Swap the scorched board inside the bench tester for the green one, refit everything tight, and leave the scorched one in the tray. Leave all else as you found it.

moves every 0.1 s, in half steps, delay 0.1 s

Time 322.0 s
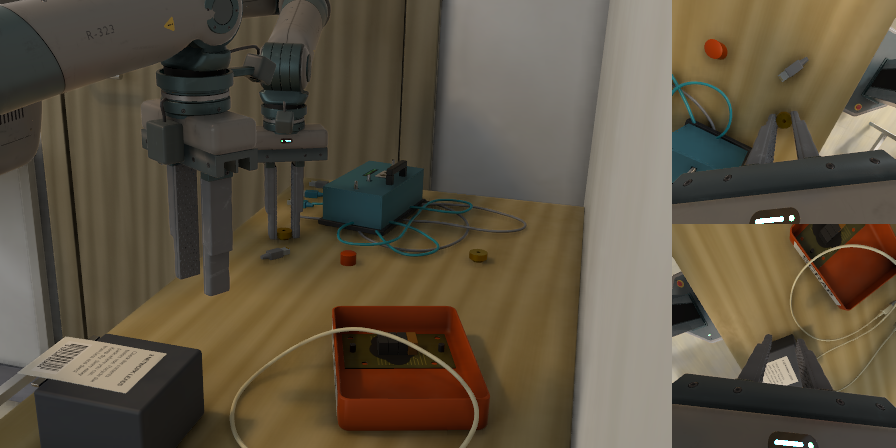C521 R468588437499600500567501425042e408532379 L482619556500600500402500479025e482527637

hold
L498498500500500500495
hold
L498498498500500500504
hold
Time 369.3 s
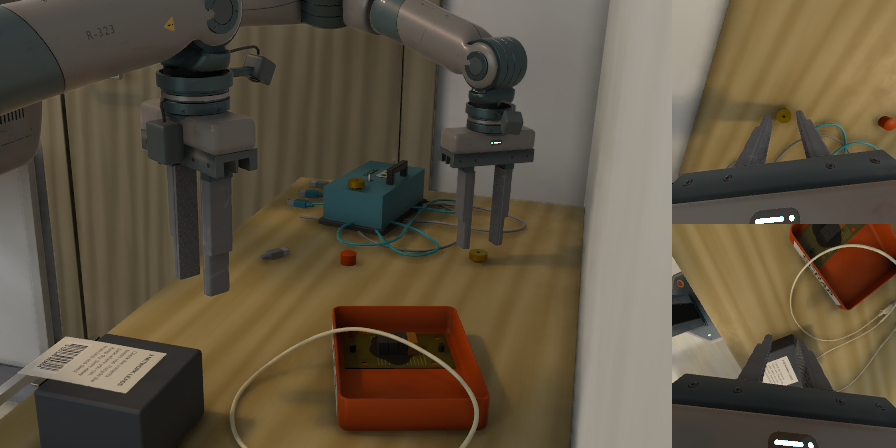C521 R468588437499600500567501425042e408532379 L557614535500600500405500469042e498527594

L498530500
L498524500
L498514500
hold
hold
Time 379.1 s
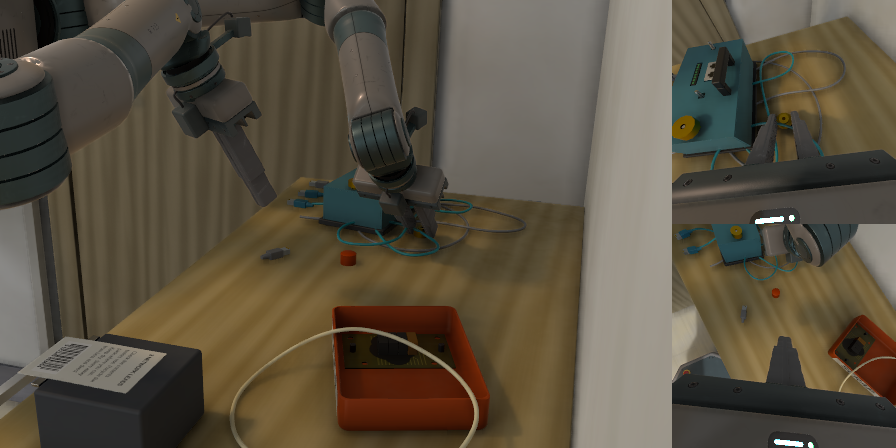C521 R480586501541588525559496419000e434541403 L538618562532571563589500455025e498524589

L498498500500500500495
L498498498500500500504
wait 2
L496480501
L497462496e497476496
L499442474
L498436442
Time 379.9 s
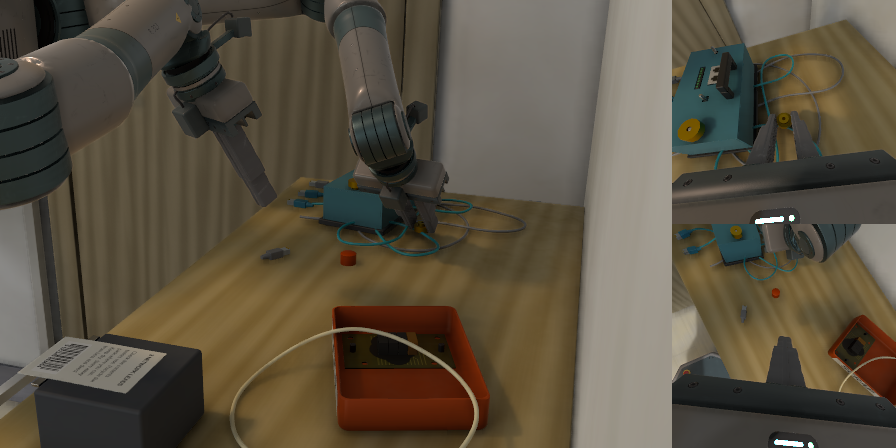C521 R480586501541588525559496419000e434541403 L539614562532571563589500454024e498523589

L498450406
L498470377e499504389
L498490365e495514372
L498496365500500498500
L497498389
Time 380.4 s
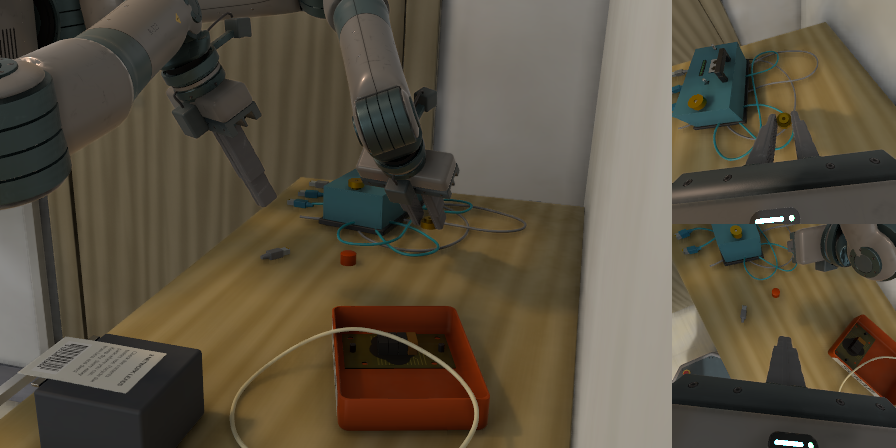C521 R480587501541588525559496419000e434541403 L539607540531571564589501455024e497520573

L495498420503506504500
L496498458514532526500
L498498482525560553500
L499498496536582574500e496496486
L500498500541592581500
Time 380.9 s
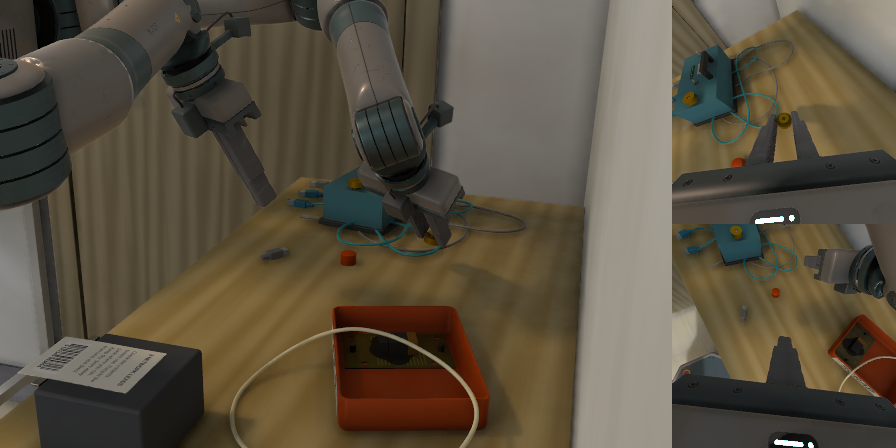C521 R480586501541588525559496419000e434541403 L538607527532571563576521439024e496522558

L498496500543594583500
L498496500544596585500
L498498502544594585500e497496490
L498498502544594585500
L498498502544594585500
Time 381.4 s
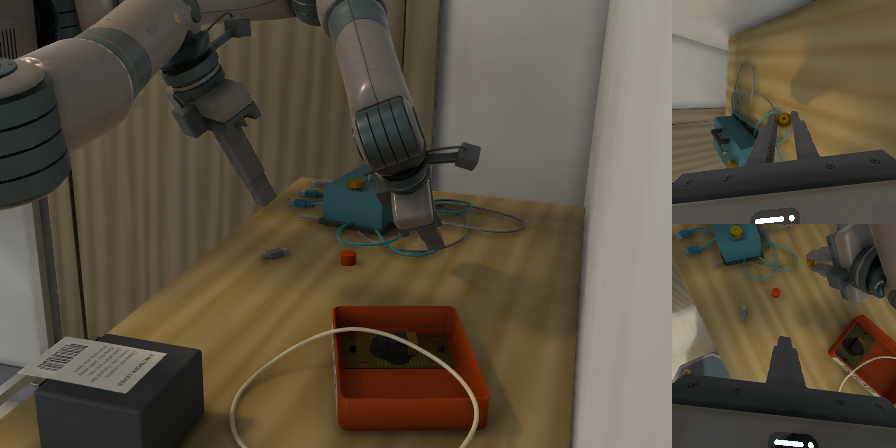C521 R480586501541588525559496419000e434541403 L539607527532571563506565424024e495521557

L498498500544596585500e497496490
L498498500544596585500
L498498500544596585500
L496498501544596585500
L498496500544596585500e497498492
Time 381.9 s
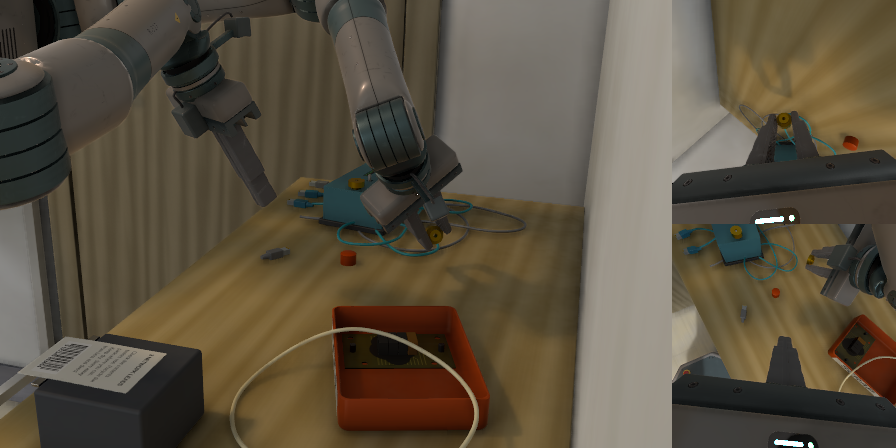C521 R480586501541588525559496419000e434541403 L539607527532570563419555479024e495519556

L498496500544596585500
L498496500541590579500
L498498500528564557500
L498498502514534530500
L498498502506512511500
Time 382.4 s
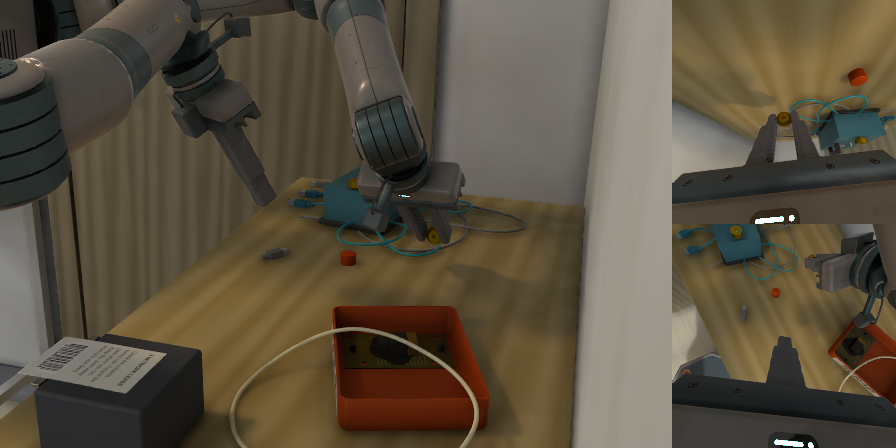C521 R480586501541588525559496419000e434541403 L539607527532571563410503543024e494518556

hold
hold
hold
L498514500
L496532501e501524490
L496548503e502534482
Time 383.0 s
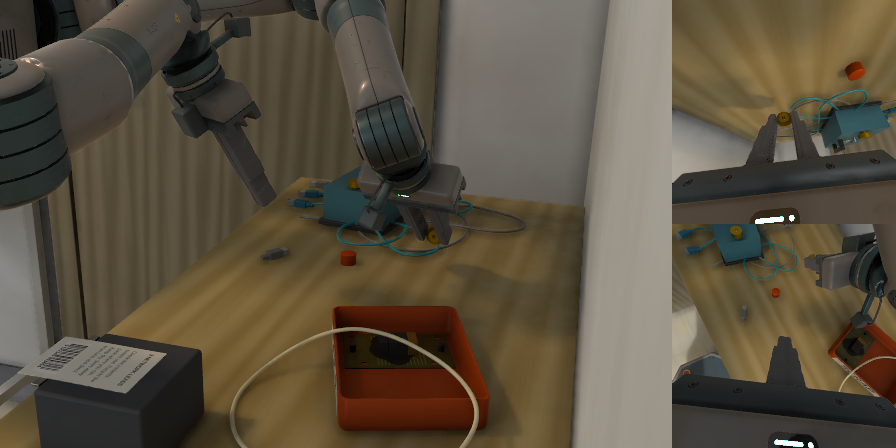C521 R480586501541588525559496419000e434541403 L539608527532571563411500545024e494519556

L498550502
L498542502
L498530500
hold
L496506501
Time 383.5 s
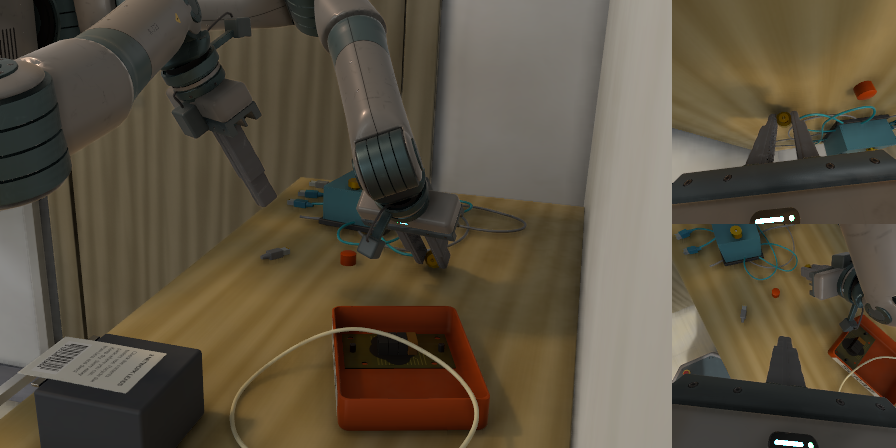C521 R480586501541588525559496419000e434541403 L539616527532571563411500545024e495524553

hold
hold
L496506501498500502520
hold
L498502502
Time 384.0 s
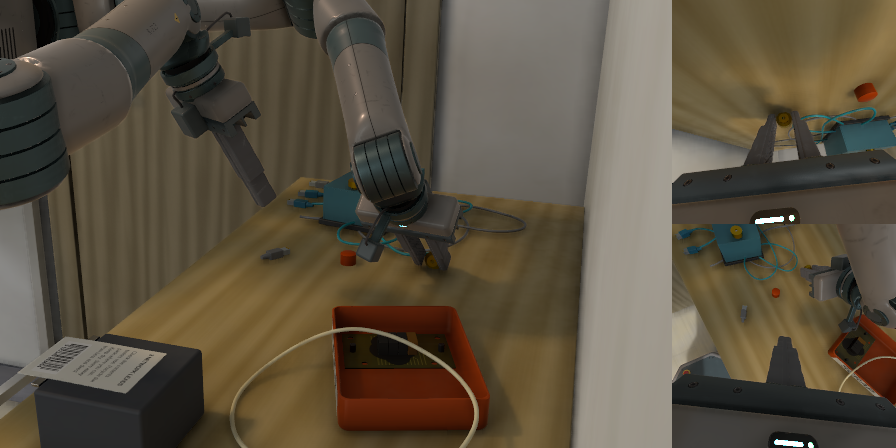C521 R480586501541588525559496419000e434541403 L539617527532570564411500545027e495525553

hold
hold
hold
hold
L498488498489500506500
L498480498479500511500
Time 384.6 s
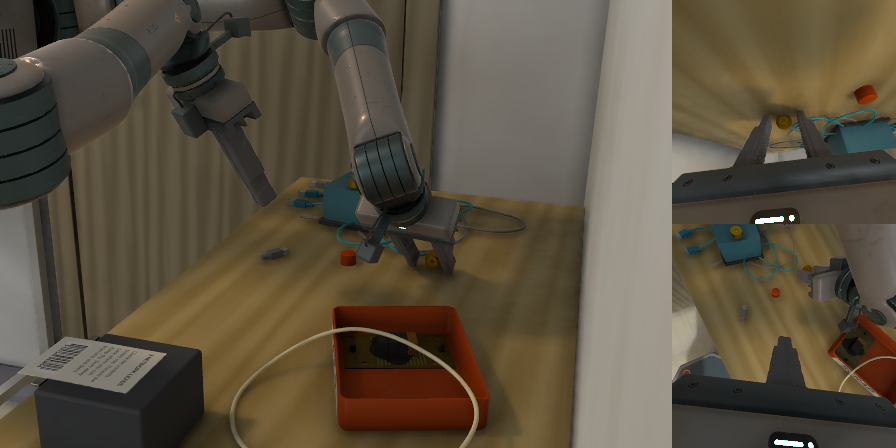C521 R480586501541588525559496419000e434541403 L538618527532571563411500545044e495525553

L498474498468500514500
L496476503464500519500
L498482502460500519500
L500490502458500522500e508492592
L498498502458500522500e506500590
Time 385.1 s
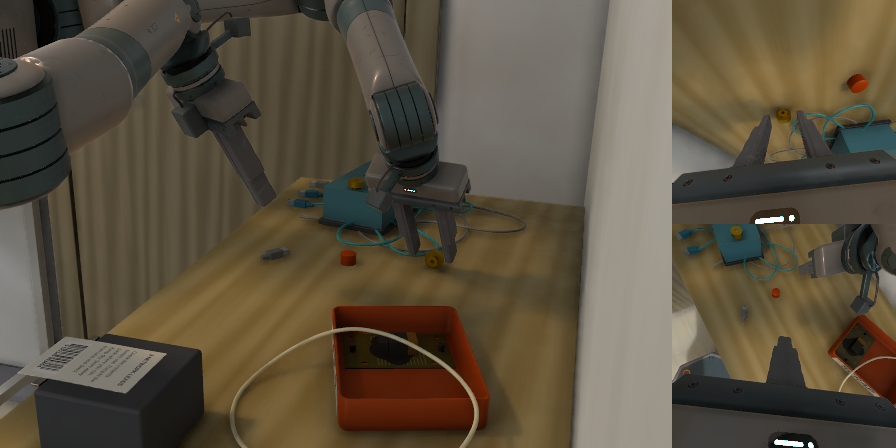C521 R480586501541588525559496419000e434541403 L538614527522587545411500545044e497520568

L500500502458500522500
L498500502458500522500
L498500502458500522500
L498500502458500522500
L498498500458500520500
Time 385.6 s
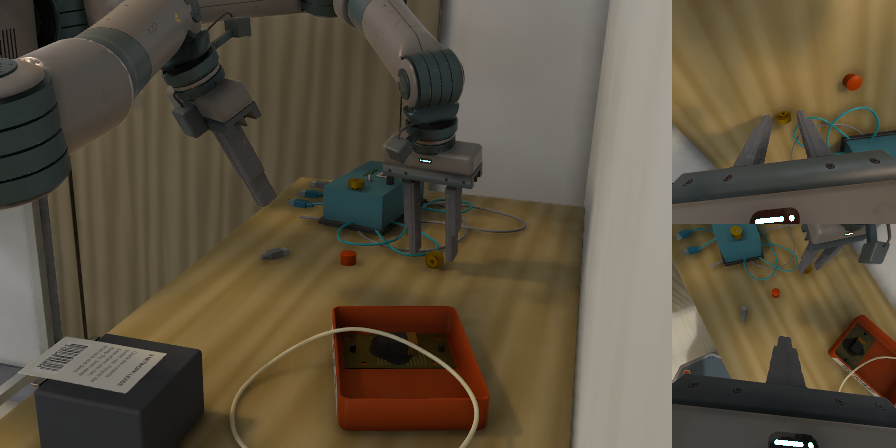C521 R480586501541588525559496419000e434541403 L538614527509598519411499545044e498521587

L500496500458500520500
L500496502458500520500
L500496502458500522500e490540562
L498496502458500522500
L498494500458500522500
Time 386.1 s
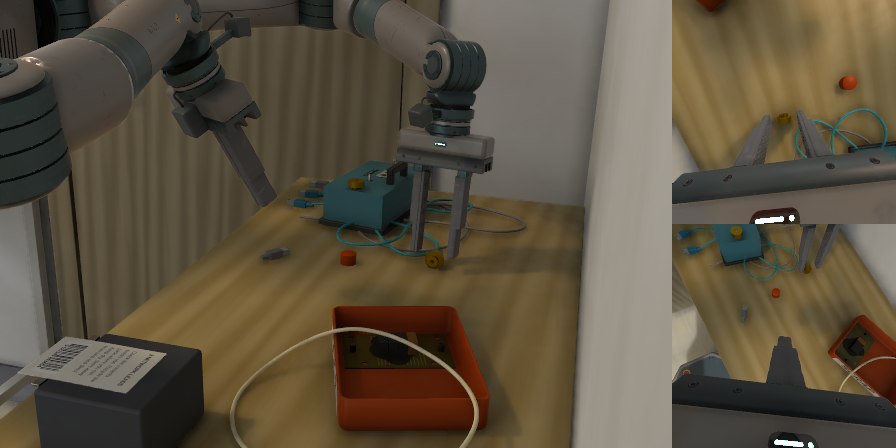C521 R480586501541588525559496419000e434541403 L539614527492599486411499546044e496528604

L498492500458500522500
L500492502458500520500
L500490502458498520500
L498490502458498522500
L498488502458500522500e490554517
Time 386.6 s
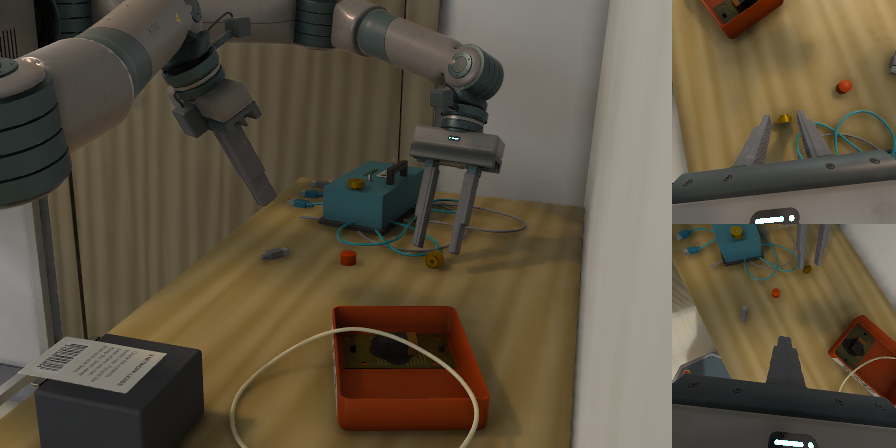C521 R480586501541588525559496419000e434541403 L539613528478588458411500546044e493538614

L498490502460500519500e495546509
L500490502464500517500e493544505
L500492500475500511500
hold
hold
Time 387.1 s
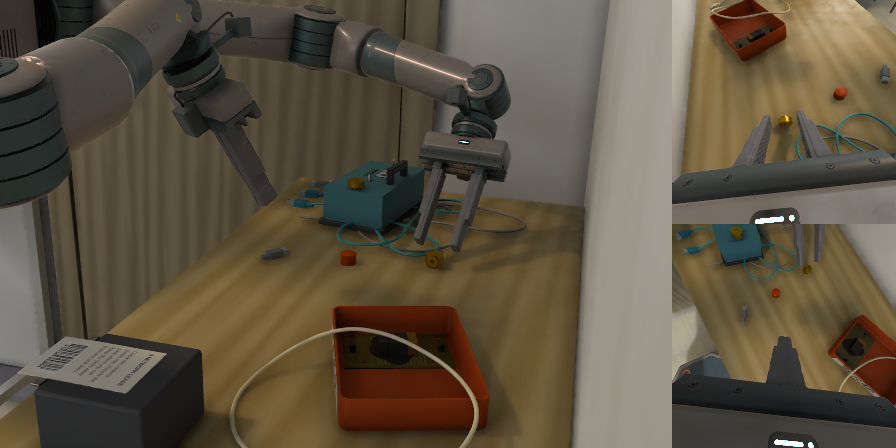C521 R480586501541588525559496419000e434541403 L540612528468572438411500546044e491548618

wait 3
L496498501
L496500501
L496512499
L496526499
L496532499
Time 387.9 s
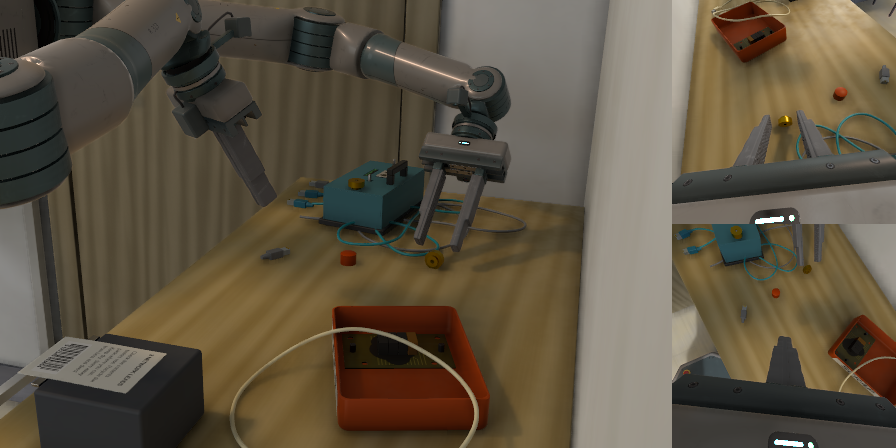C521 R480586501541588525559496419000e434541403 L540612528468571437411500546044e491549618

L498530498
L498518498
hold
hold
L496498501500500500495
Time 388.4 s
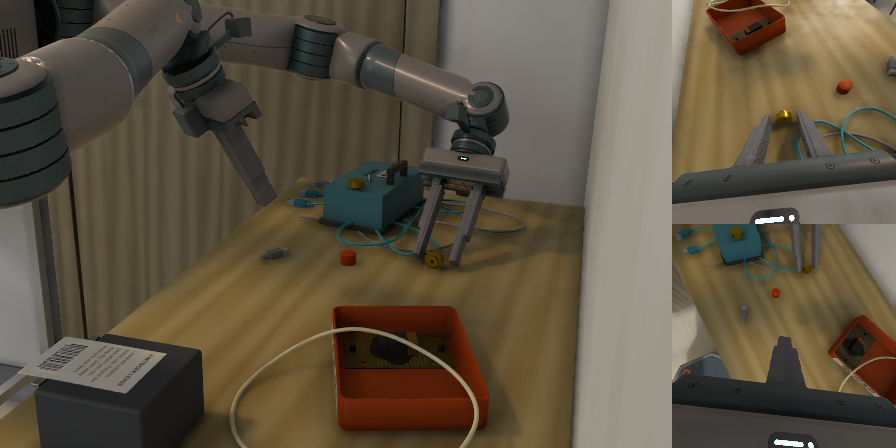C521 R480586501541588525559496419000e434541403 L539618528467571437411500546044e491552617

hold
L498498500500500500495
L498498498
L498498498500500500495
hold
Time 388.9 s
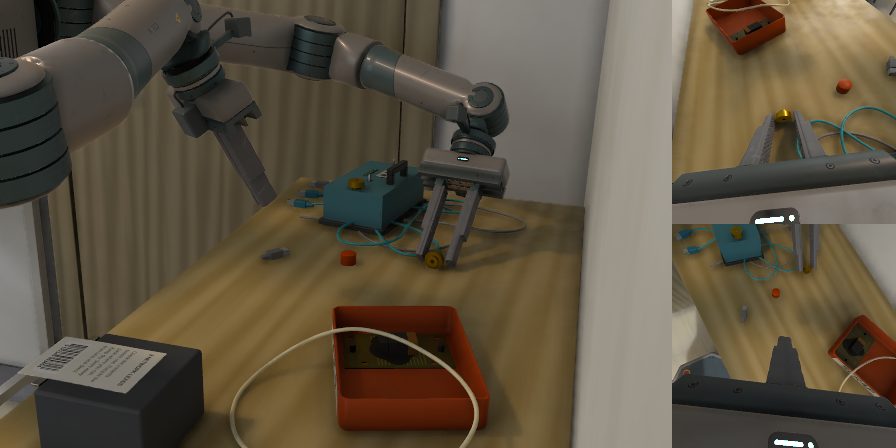C521 R480586501541588525559496419000e434541403 L539618528467571437411500546035e491552617

L498496498500500500495
hold
L496496499500500500495
hold
L496498501500500500495
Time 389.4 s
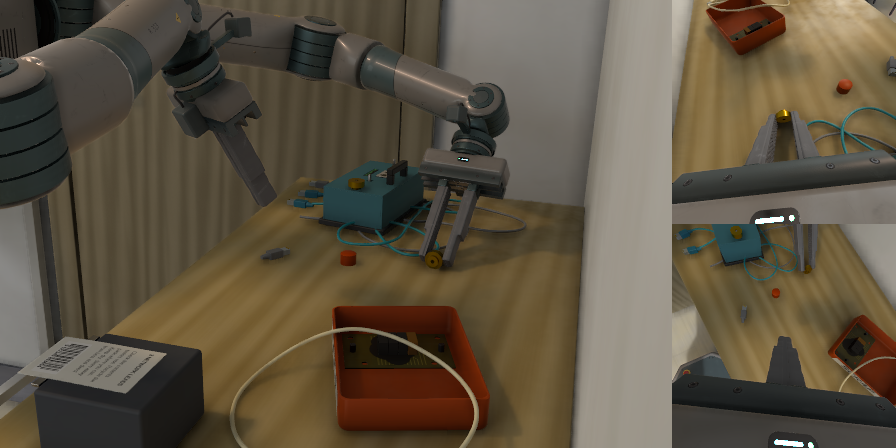C521 R480586501541588525559496419000e434541403 L539618528467570437411500546025e491552617

L498498500500500498504
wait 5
L496496499
hold
hold
L496488499
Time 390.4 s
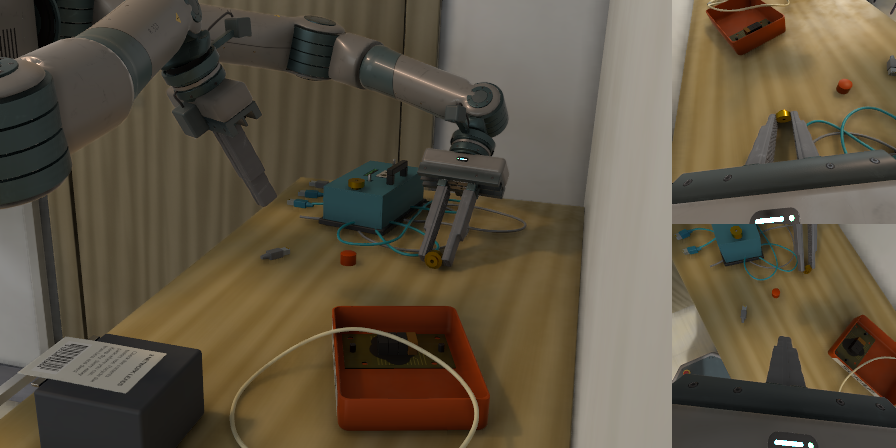C521 R480586501541588525559496419000e434541403 L539618528468571437411500546025e491552617

L496478499
L496460497
L495448495e507472495
L495450493
L493462491503494506500
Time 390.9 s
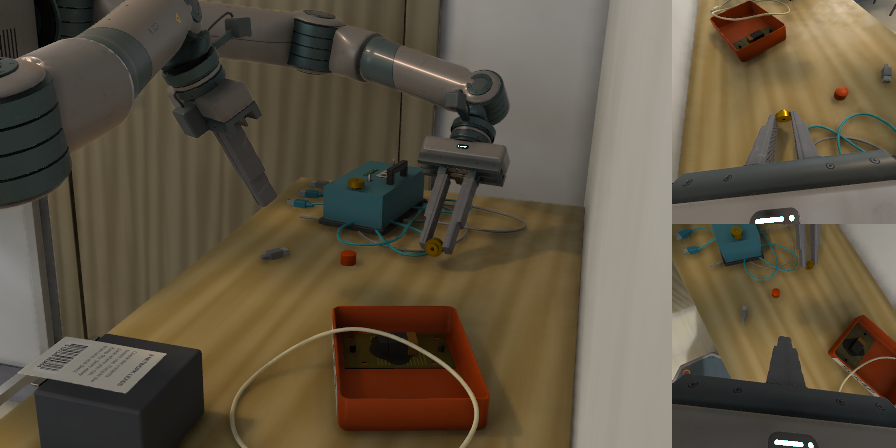C521 R480587501541588525559496419000e434541403 L539612528468571437411500546025e491550618

L493476491514468528500
L495488495527440555500
L498494498538418574500
L498498498543408581500e506476487
L496496499543406583500
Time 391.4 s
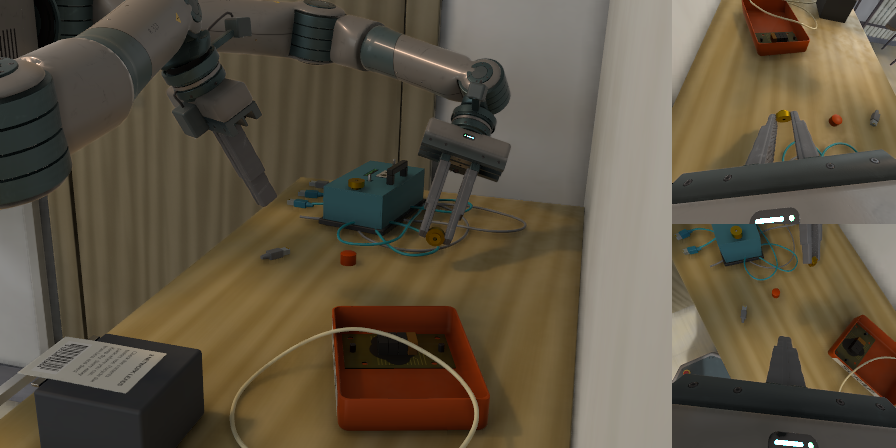C521 R480586501541588525559496419000e434541403 L539608527467570437406467511025e492545618

L496496499544406585500
L496496501544406585500e506470485
L498498500544406585500
L498496498546404585500
L498498498546404585500
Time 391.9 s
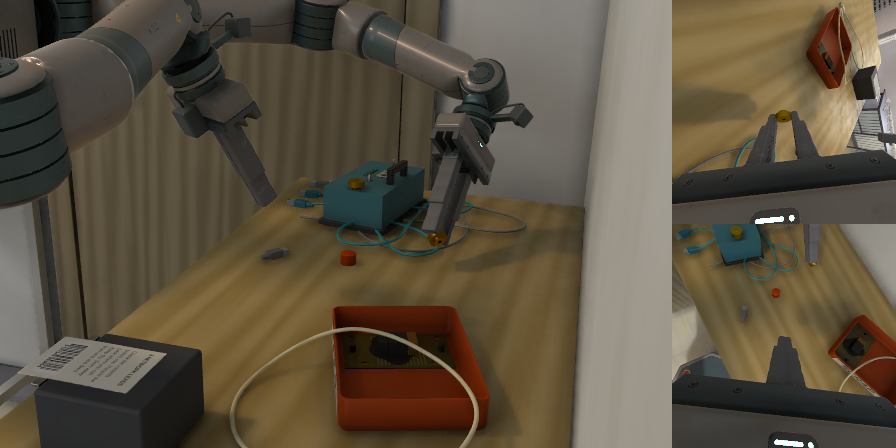C521 R480587501541588525559496419000e434541403 L539608527467570437458429443025e492539617

Re500502502 L496496499546404585500e506474483
L498496500543406583500
L498496500543406583500
L498498500543408581500
L496498499543408581500e506494485
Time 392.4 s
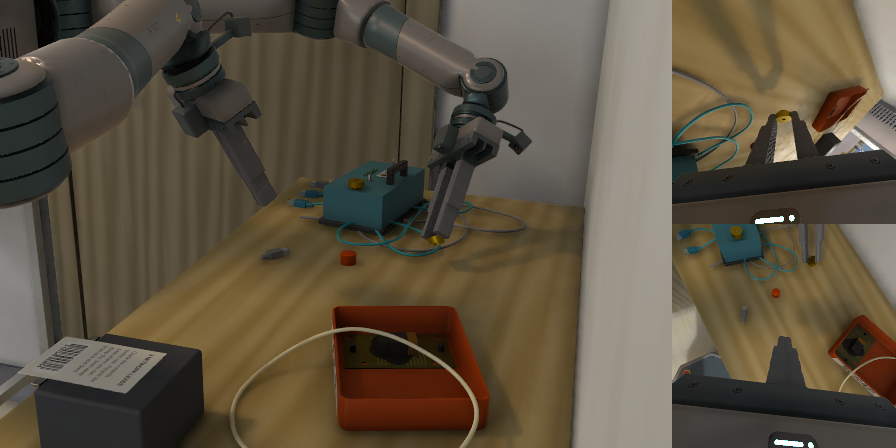C521 R480586501541588525559496419000e434541403 L539608527468571437539449423025e493533615

L498498498540412577500
L498498498530432559500
hold
L496496501506484513500
L496496501
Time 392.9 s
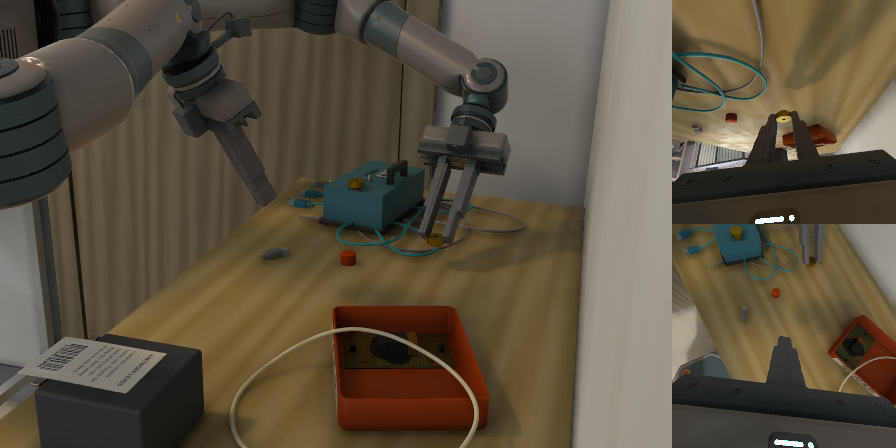C521 R480586501541588525559496419000e434541403 L539608527468571437589499454025e493531614

hold
hold
L498512498e501526496
L498526498e503542496
L496542499e503558494
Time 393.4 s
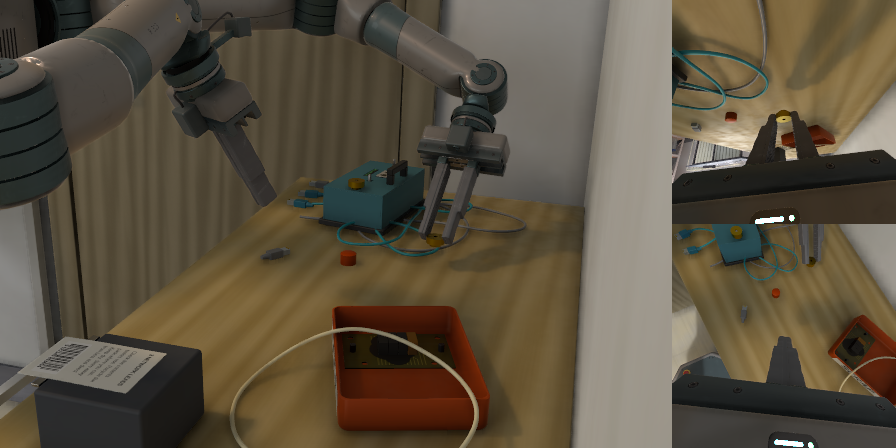C521 R480586501541588525559496419000e434541403 L539608527468570437589500455025e493531614

L498544498e499558496
L496538499e501550494
L498526498e499538494
hold
L496504499
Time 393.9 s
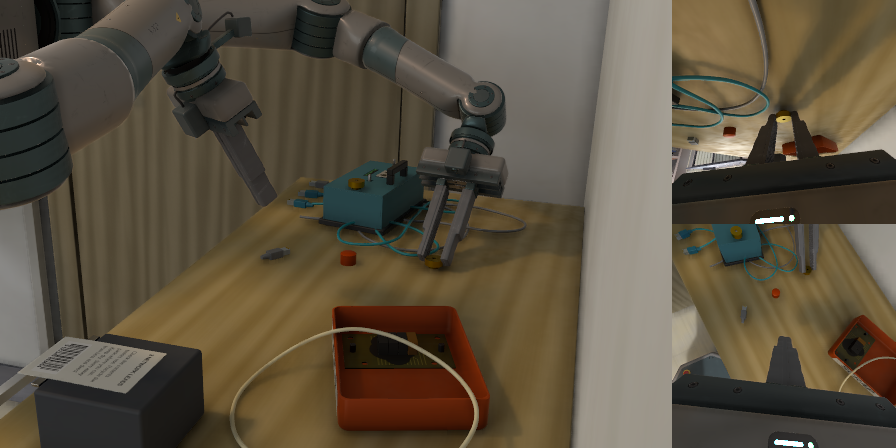C521 R480586501541588525559496419000e434541403 L539617527468570437589500455025e493541615

hold
L496502501502500500500
hold
hold
L496502501502500500517
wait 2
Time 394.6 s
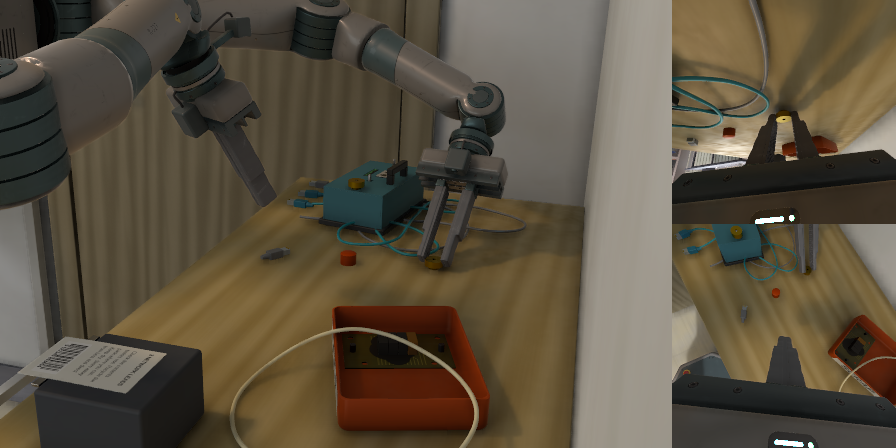C521 R480586501541588525559496419000e434541403 L539618527468571437589500455036e493542615

hold
L498490498506500497500
L500480502515500492500e501480496
L500472502526500486500e505464491
L498474502536500481500
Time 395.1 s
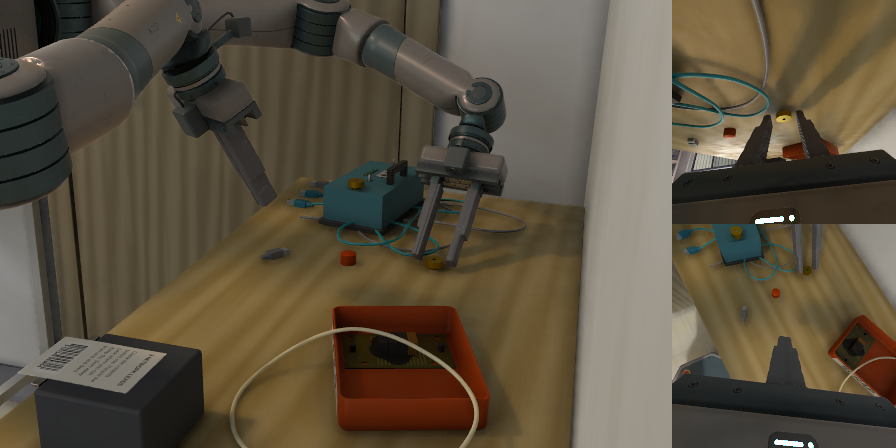C521 R480586501541588525559496419000e434541403 L539617527469573439589500455042e493541615

L498480500540500479500
L498488500542500478500
L498492500544500478500
L498494500545500478500
L498494500545502476500
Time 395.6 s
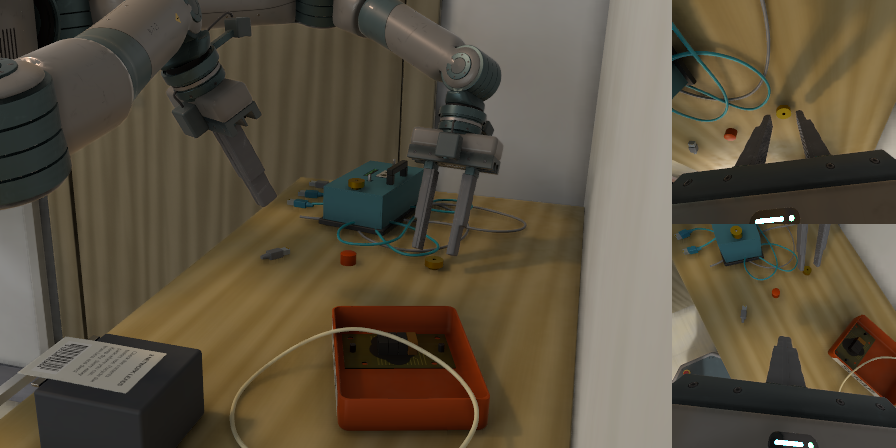C521 R480586501541588525559496419000e434541403 L539614527482592465589500455042e494528611

L498494500543502476500e508434424
L498494500542500478500e506446425
L498492500540500481500e507466429
L498494500532500484500e507488445
R498498500
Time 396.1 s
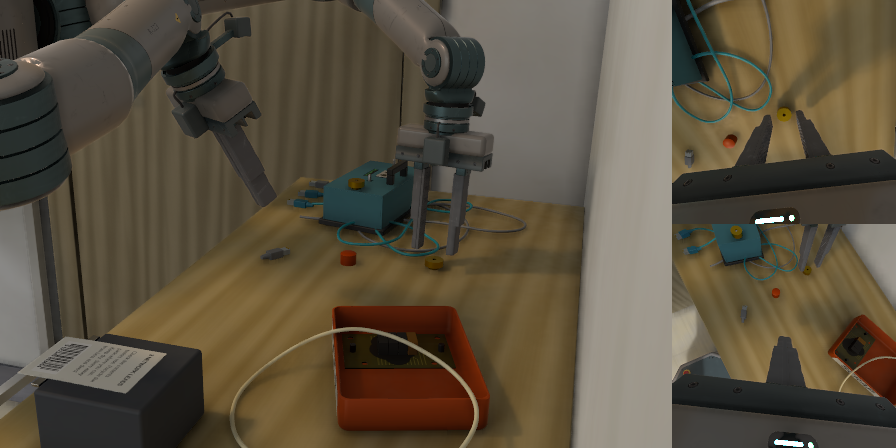C521 R480586501541588525559496419000e434541403 L539613527497600495589500454042e495515598

hold
hold
hold
hold
L498510500
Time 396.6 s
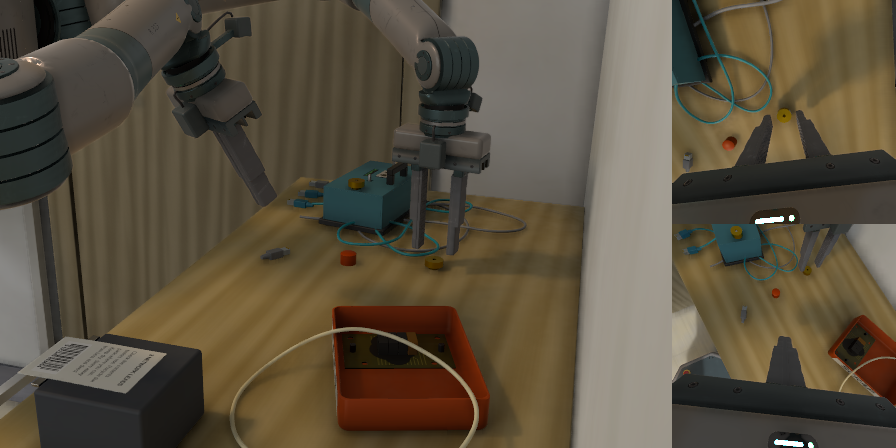C521 R480586501541588525559496419000e434541403 L539613528500600500589500454042e496515595

L498524500
L498534500
L498534500
L496524501
hold
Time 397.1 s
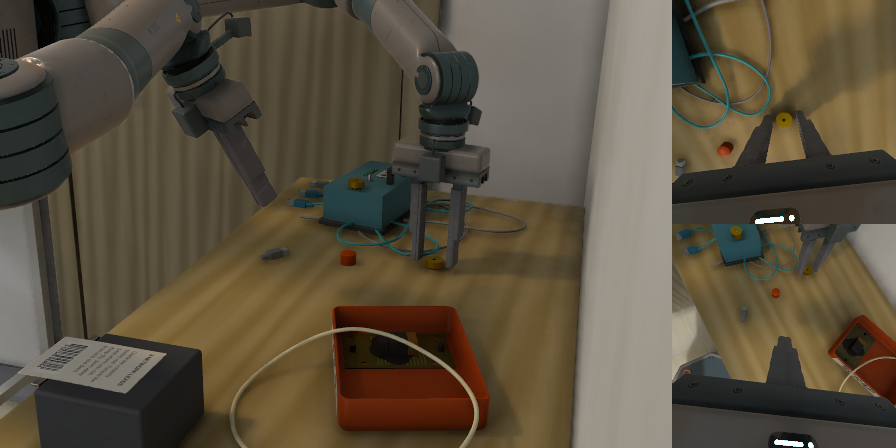C521 R480586501541588525559496419000e434541403 L539618528500600500589500454042e496518594

hold
L498498498500500500495
hold
L498498498500500500495
hold
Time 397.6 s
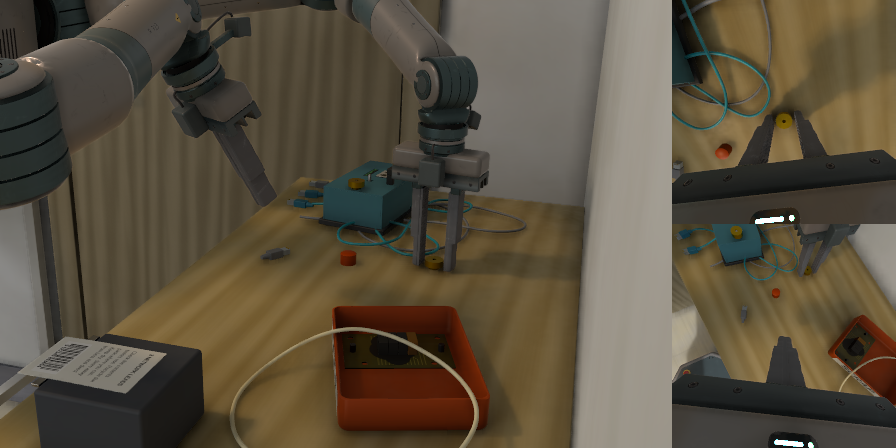C521 R480586501541588525559496419000e434541403 L539619527500600500589500454031e497519594

L496498501500500500495
hold
L498496500500500500495
hold
L498496500500500500495
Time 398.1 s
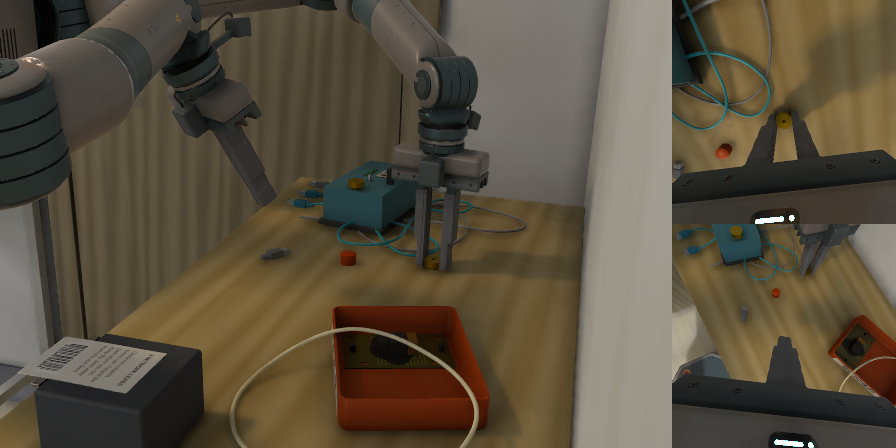C521 R480586501541588525559496419000e434541403 L539619528500600500589500454025e497519594

hold
L498498500500500500495
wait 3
R500498516501500496500 L496480501
R503496538505502493500 L495462509500498498500
R510496575510502487500 L491440540500486498500
R516494607515504480500 L488426574500474500500e478452565
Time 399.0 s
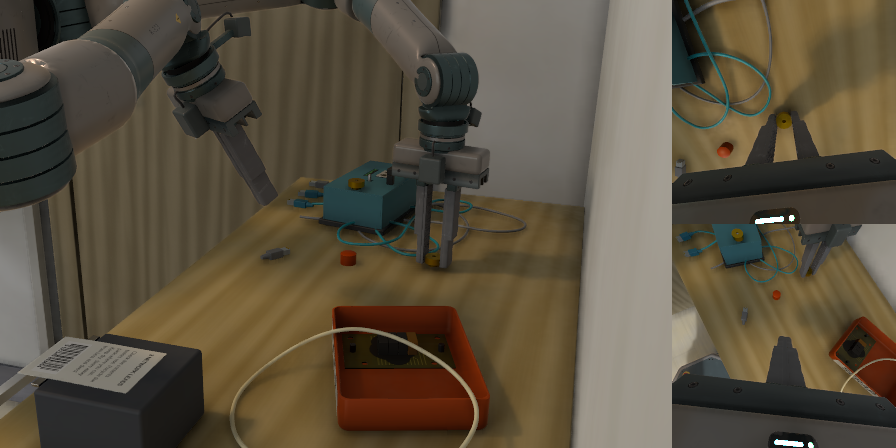C521 R480586502541587525559496419000e435541405 L539618528499600500589501454025e496518595

R519492631517504476500 L483420601500462502500e472462592
R521492641519504473500 L481418615500456502500e466474607
R521490642521504473500 L480422620500454500500
R521490642521504473500 L480422620502454500500
R521490641523504473500 L479420618502454500500
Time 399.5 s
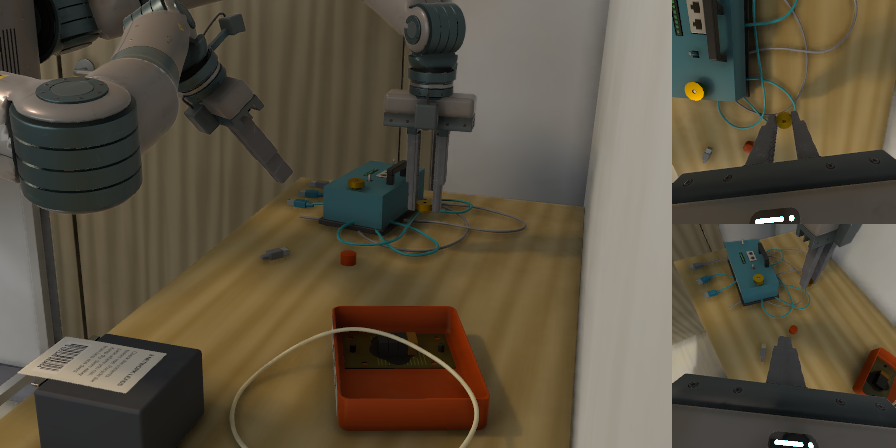C521 R485585529556576534556496417000e446548423 L536602547500600499598500478025e490510615

R521490641523504473500e529550613 L480422620502454502500
R521492641523504473500e523550614 L478438626500456502500
R525494640521504473500e517548615 L477458632500456502500
R535510630517502478500e508552606 L476484636502454502500e441532601
R552528616514502482500e500552595 L478502638502454500500
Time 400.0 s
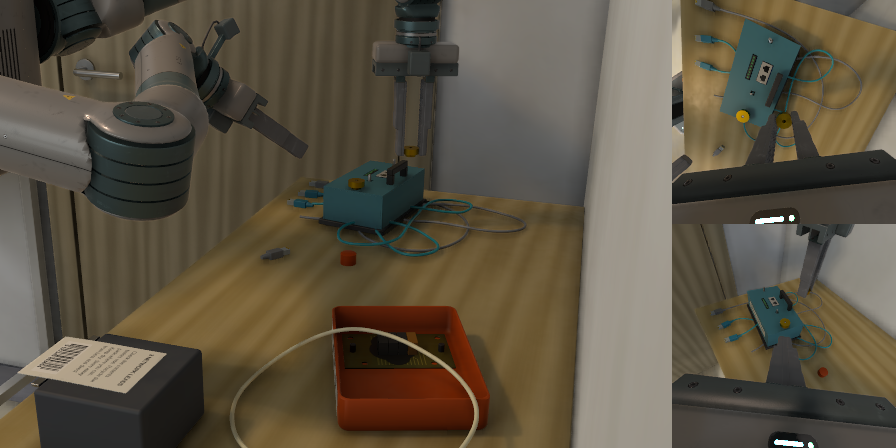C521 R489584556568560542553499415000e452558448 L533589571500600499600500508025e477506638

R567552592e496550573 L477520634502454500500
R574566569e492546560 L478528626502458500500
R564562544e493534539 L481528601502466500500e454548561
R548546526e493522525 L486520575502476500500e467544543
R528526512e496514515 L489512542502486500500
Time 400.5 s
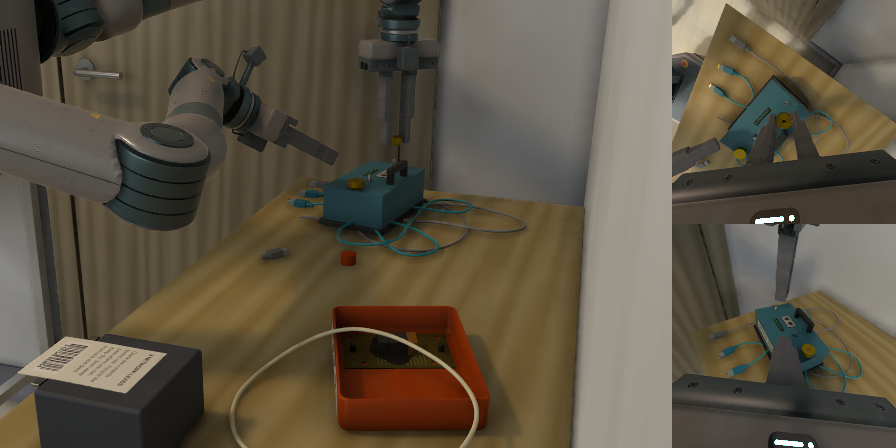C521 R503594579574550545552500414000e452568464 L528592601500600500591500542025e464516657

Re499506504
hold
hold
R498498498 L498496498500500500500
hold
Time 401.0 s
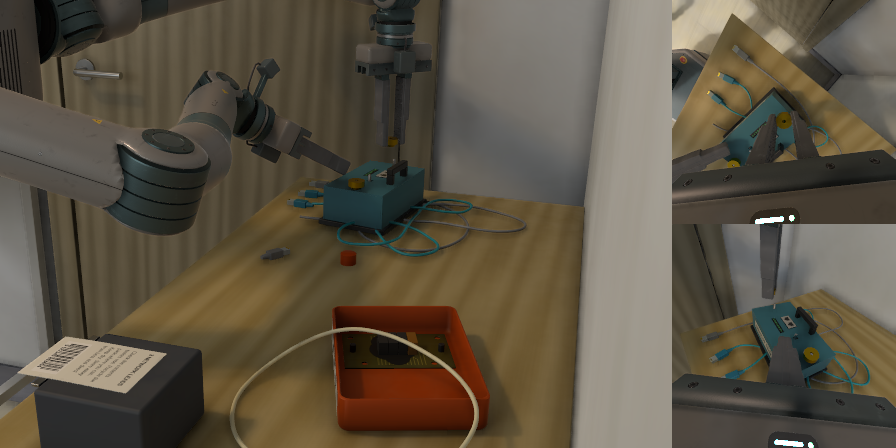C521 R507598581574550545552500414000e451569466 L527593606500600500588500547025e461520660

R498502498
R498510500
R498516500
R498518500
R496516499
